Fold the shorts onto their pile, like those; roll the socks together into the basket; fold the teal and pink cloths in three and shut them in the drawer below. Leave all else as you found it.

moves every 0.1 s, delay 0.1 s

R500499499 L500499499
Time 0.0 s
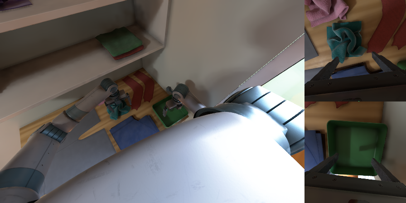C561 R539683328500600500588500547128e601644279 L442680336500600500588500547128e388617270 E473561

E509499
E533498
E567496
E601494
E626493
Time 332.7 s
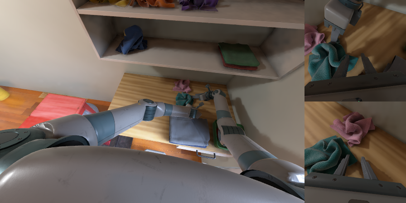C558 R602709396470580552590506543045e600634281 L597709360545574549569505428045e491620311 E510558

hold
R499499499
R499500499 L499500499
R499502499 L499501499
R499503499
R499503499
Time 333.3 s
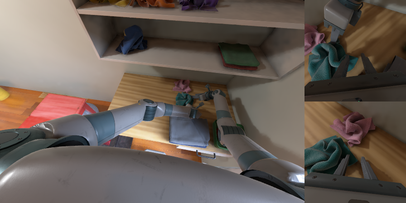C558 R602709396470580552590506543045e600634281 L597709360545574549569505428045e492620311 E510558

R499504499 L498501499
hold
L499502499
R499503499500500500495 L499502500500500500494
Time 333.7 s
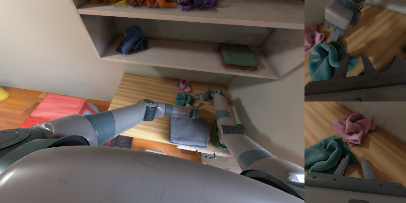C558 R603709397469579553590506543045e600634282 L597709360545574549569506428045e492621312 E510558

R498503499 L498502500
R497503498499500500490 L497502501500500500493
R496502498 L496502502
R495502497499500499494 L496501502499500500494
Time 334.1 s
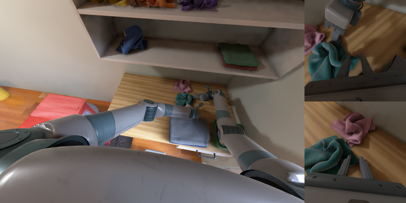C558 R602709397469579553590506543033e600634282 L597709360545574550569506428034e492621311 E510558

R494503497 L496501503
R495503497500500500495 L496502503499500500494
R495503497 L495502503
R495503497500500500494 L495502503500500500495
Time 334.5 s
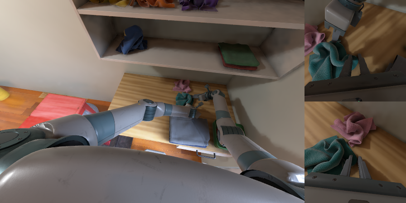C558 R601709396469579553590506543022e599634281 L597709361546574549569505428022e492621312 E510558

R494503496 L495502503
R495503497499500499495 L496502503500499500494
R495503496 L495502503
R495503497499500500497 L496502503499499500497
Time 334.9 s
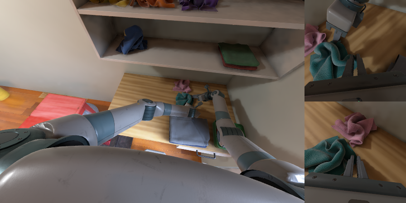C558 R600709396470579553590506543011e599635280 L596709362546574550569506428011e491621312 E510558

R494504497 L495502503
R495503497500500500495 L495502503499500501495
R494503497 L495503503500500501500
R494503497 L495502503
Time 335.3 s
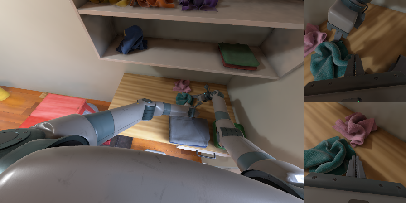C558 R600709395470579553590506543003e599636280 L595709363546574549569505428003e490621313 E510558

R495504497
hold
hold
R497503497
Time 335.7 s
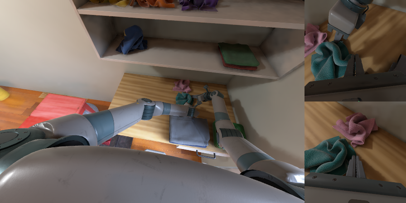C558 R599709395470579553590505543003e598636279 L595709363546574549569506428003e490621313 E510558

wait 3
R497503498
Re506495504
Re514492503
Re518490503
Re518489503
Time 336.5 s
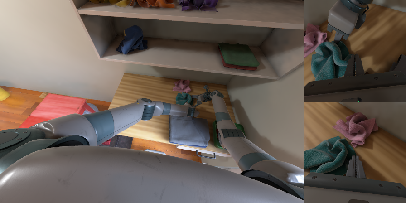C558 R599709395470579553590505543003e601636278 L595709363546574549569506428003e490621313 E510558

Re517489504
Re517488504
Re517488505
R498499496499503501500 L493497502500501500500
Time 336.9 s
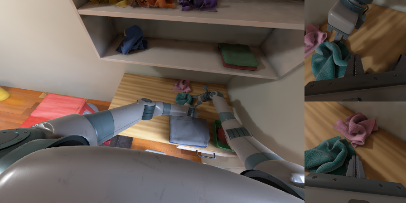C558 R599709395470579553590505543003e607632278 L595709363546574549569506428003e490621313 E510558

R497493493498507502500 L487489503501504501500
R497486490498511502500 L479479505501506502500
R496479489499512502500 L476470505502507502500
R496473487500513503500 L472464505502507502500
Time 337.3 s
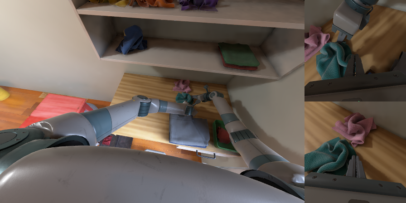C558 R598707392473580554593508535002e611631274 L590705364546574548566507425003e483620317 E510558

R496472485499513503500 L470462505502507502500e460480535
R496470485499513503500 L468460506502508502500
R496470485499513503500 L467461507501508502500
R496469485499513503500e506503483 L465461507501508502500
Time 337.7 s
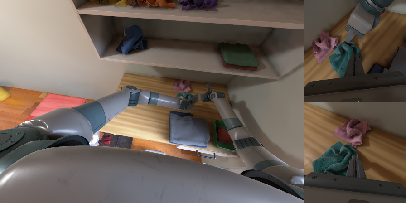C558 R597696387480579557598511518002e615634264 L578690367549574546558511419003e465612332 E510558

R495469484499513503500 L465462506502507502500
R495468483500514504500 L464463505503507503500
R493468482500515507500 L464465505504507503500e464471522
R490467481501516508500 L463465506506508504500e464469520
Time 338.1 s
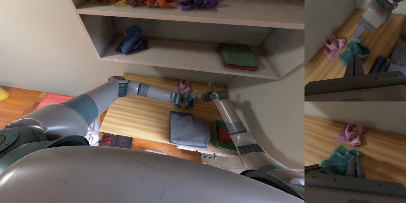C558 R596687382485579559599515504002e617635258 L568679368550574544552515416003e454606338 E510558

R487466480501516509500 L462466505506508504500e464469518
R485464479501516509500 L460467504507508505500e463469515
R484463479501516509500 L458467504507507505500e462469513
R482463480501516509500 L458467504507507504500e461469511
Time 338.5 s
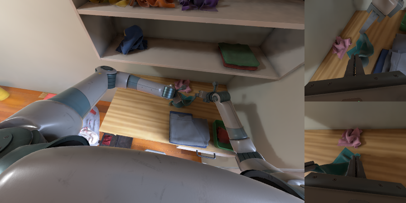C558 R592675375489577563595526485002e615639251 L555668370551573545543524413003e441596345 E510558

R480464481501516509500 L458468504506507504500
R480465483501517509500 L458470504506508504500
R480465485501517509500 L458470504506508505500
R478466488501516510500 L458471504507507505500
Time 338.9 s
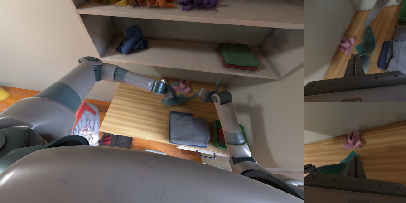C558 R586663369493575565587536467002e609643248 L541657372551572546534532412003e427585348 E510558

R476465491502514511500 L459471504507506505500
R472464494502514512500 L460471503508505504500e465471498
R469463496502514512500 L461470503508505504500
R465462497502514512500 L461470503508505504500
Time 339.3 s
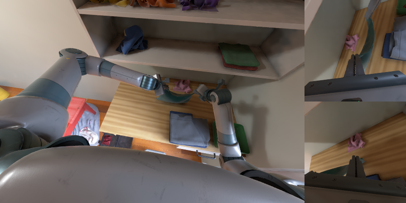C558 R578651366495573568574548454002e599647250 L527647373551571549525542413003e413575348 E510558

R463464497502513512500 L461471503507505505500
R461466498502513512500 L461473502507505505500
R460470500501513512500 L462476502507506505500
R461476501501514512500 L462481502508506504500e466478486
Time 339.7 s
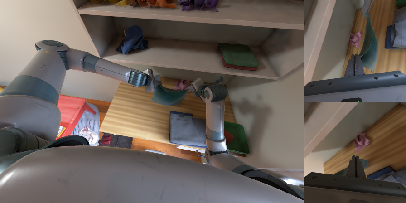C558 R565638366496571570558559444002e585650258 L513637375550569552518550415003e401565345 E510558

R462482502502514512500 L463486503508505504500e466482485
R462489502502513512500 L462492503507504504500
R463495502502511511500 L462496503506504505500
R462498503501510511500 L462497504506504505500
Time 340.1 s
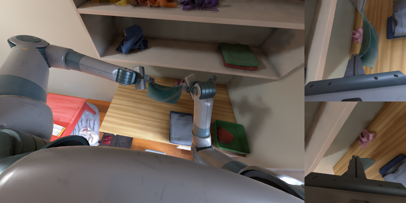C558 R552632367497569572540567437002e567650264 L500632376550567555510558419003e388558339 E510558

R461499503501509511500e464498500 L461499504506504505500
R460499504501509511500e471497501 L461499504506503505500
R461499504501509511500e484496503 L461499504506503505500
R462499504501509511500e490496505 L463499504506503505500
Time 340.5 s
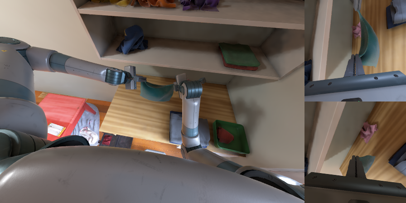C558 R538632368497568573523572434002e554650265 L486632378549566557503564423003e377556332 E510558

R465499504501509511500e494496507 L465499504505503505500
R469499504501509511500e495497507 L469500503505503505500
R473499503501509511500e496497507 L473499503505503505500
R481499501501507508500e498498505 L482499502505503504500
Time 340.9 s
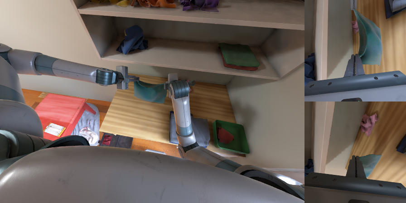C558 R526633370496567574507574433002e551649266 L474633380547565560497569428003e368554324 E510558

R490499500501504505500
L498499499
hold
hold
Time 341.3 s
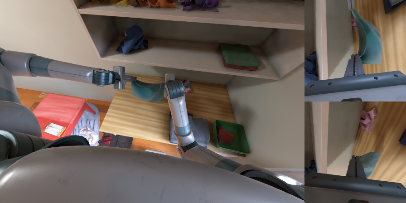C558 R522633371496566575499575434002e550649267 L471633380547564561493571430003e365553321 E510558

hold
hold
R501499498
R502500498 L503499499
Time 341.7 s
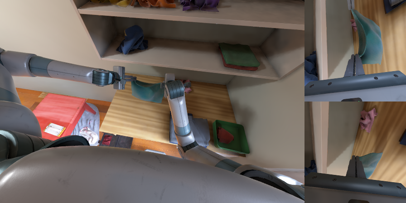C558 R522633371496566575499575434002e550649267 L470633380547564561493571430003e364554320 E510558

R503500498
hold
hold
hold
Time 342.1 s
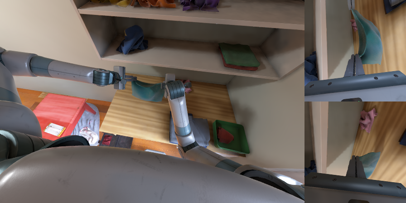C558 R522633370496566575499575434002e550649267 L471633380547564561493571430003e365554321 E510558

L500498498
hold
hold
hold
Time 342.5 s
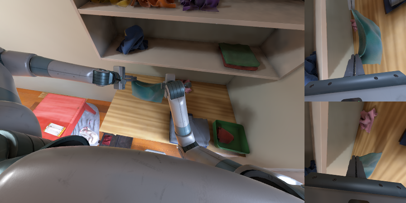C558 R522633370496566575499575434002e550649267 L471632380547564561494571430003e365554321 E510558

hold
hold
hold
hold
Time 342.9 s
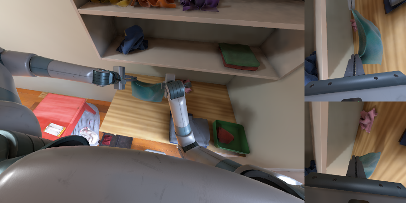C558 R522633370496566575499575434002e550649267 L471632380547564561494571430003e365554321 E510558

hold
hold
hold
hold
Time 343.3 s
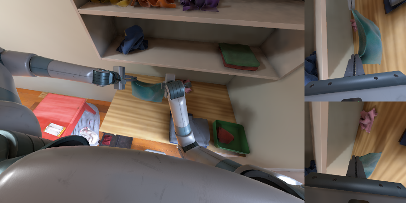C558 R522633370496566575499575434002e550649267 L471632380547564561494571430003e365554321 E510558

hold
hold
hold
hold
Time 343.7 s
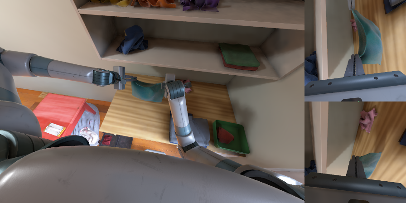C558 R522633370496566575499575434002e550649267 L471632380547564561494571430003e365554321 E510558

hold
hold
hold
Re513498508
Re530496515
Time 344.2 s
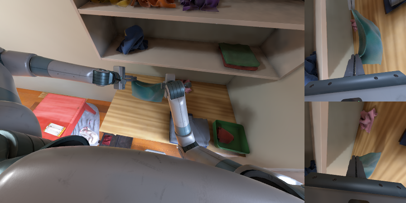C558 R522633370496566575499575434002e550649267 L471632380547564561494571430003e365554321 E510558

R501498499e544493522
Re548489525
R501499499e549486526
Re547483526
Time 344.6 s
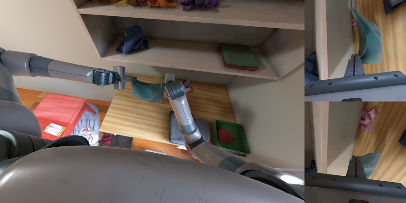C558 R522632371497566575499575434002e563647273 L471632380547564561494571430003e365553321 E510558

Re546480526
Re543477526
Re541475527
Re538473526 L501499499500500500500
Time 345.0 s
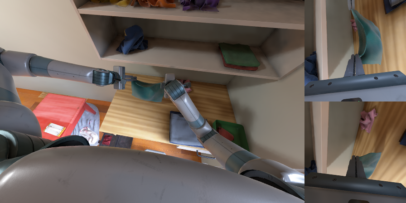C558 R522633370497566575499575434002e579641281 L471632380547564561494571430003e364553320 E510558

R501499497498500500500e525478522 L500499497497501496500
R501499495496501500500e509486516 L499499495493503492500
R500499493494502500500e496493511 L496499493490505488500
R499498492494503499500 L494499492489506486500
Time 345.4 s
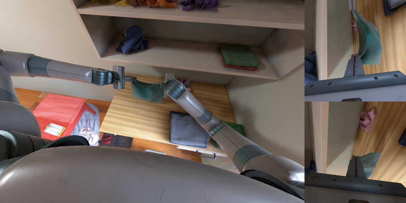C558 R522633370497567574499574432002e588634289 L470633379550564558496569428003e363553319 E510558

R500498492494503499500 L493498492489505486500
R500499492494503499500 L493498492489505486500
R501499492494503499500 L493497492489505486500
R501498491494503499500 L492498492489505486500
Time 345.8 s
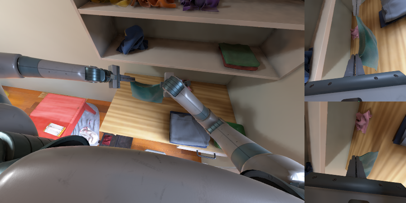C558 R522633368500573569498569427002e585632292 L468633377564562546501559419003e358550313 E510558

R501498490494503499500 L491497492489505486500
R499498490494503499500 L490497492489505486500
R497497491494503499500e504480522 L490496492489505486500e507485507
R498498491494503499500e524460536 L491496492488506486500e504496505
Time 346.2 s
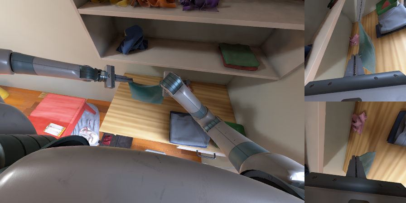C558 R522632365503577563496563423002e581632294 L465632375576555534506547412003e358543313 E510558

R501498492493503499500e533450541 L492497491488506486500e503504504
R503500491492503499500e526454534 L492498491488506486500e502509504
R503500492492503499500e516461527 L493497492489505486500e502514503
R501499492493503499500e510467522 L494495493489505486500e501518503
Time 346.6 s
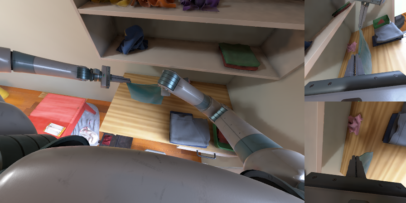C558 R521632362507582557494557418002e590615307 L461631372588543521506532405003e359544313 E510558

R501499494e507477515 L496496494492504490500e502515503
Re504487508
hold
L502499498499500500500
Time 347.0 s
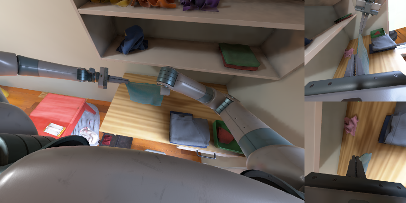C558 R521632361509585553493553416002e592609311 L460630371593534513505523403003e359548313 E510558

hold
hold
hold
hold
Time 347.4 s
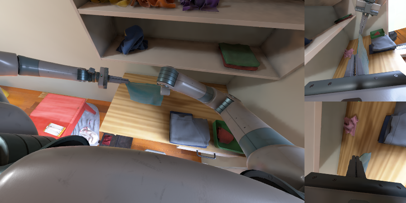C558 R521632361509585552493553416002e592609311 L460630371593534513505523403003e359548314 E510558

hold
hold
hold
hold
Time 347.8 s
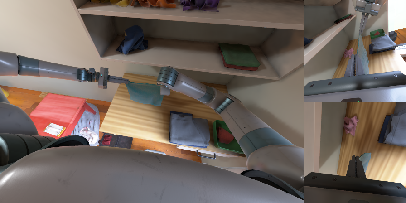C558 R521632361509585552493553416002e592609311 L460630371593534513505523403003e359548314 E510558

hold
hold
hold
hold
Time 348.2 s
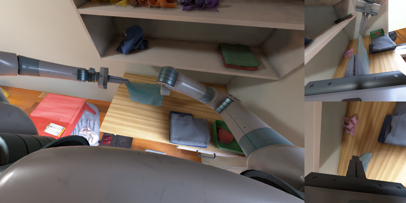C558 R521632361509585552493553416002e592609311 L460630371593534513505523403003e359548314 E510558

hold
hold
hold
hold
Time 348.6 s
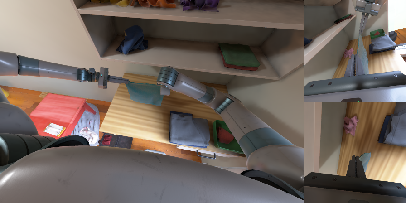C558 R521632361509585552493553416002e592609311 L460630371593534513505523403003e359548314 E510558

R500503493499499499500 L500503493499500501500e498505498
R499508487 L498508487498500501500e496509496
R498514480498498499500e499505496 L497514481497501502500e493513492
R497516477498497499500 L496516478e493516490
